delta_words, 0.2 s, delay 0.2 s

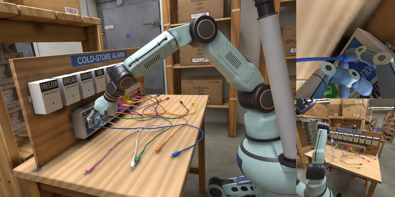R -245 302 761, -55 81 21, -76 -59 28, 18, tips 0 28 100, 11 2 142, -11 2 142. Base. Camera 371, -2 26 97, 100 8 0

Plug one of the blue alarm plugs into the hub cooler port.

R left 3 away 1 tipaway 0 close 15t500500500i483498491m516497490 B500500500
